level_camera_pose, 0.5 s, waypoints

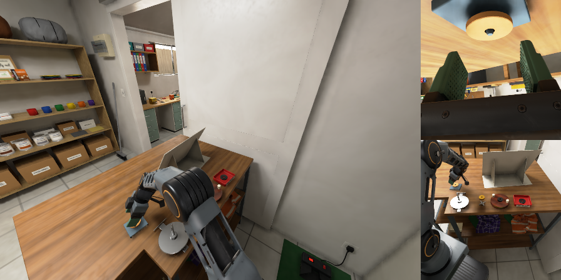R -347 595 395, -49 83 -28, 50 0 -87, 64. Base. Camera 1511, 0 46 89, 100 -1 0
R413649349451583472550500413064 B500500500

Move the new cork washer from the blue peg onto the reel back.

R414657348451583472549500413064
